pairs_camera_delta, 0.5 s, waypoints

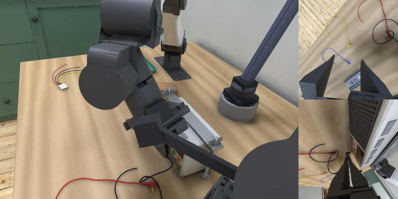R 27 96 420, 44 87 24, 83 -49 27, 6. L 29 162 238, -40 81 44, 49 -21 84, 75. Camera 1175, 5 -82 -57

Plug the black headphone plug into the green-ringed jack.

R: position x=+1 y=+2 z=+2 rotation rx=+1.0 ry=-1.5 rz=+2.3 grip=-6
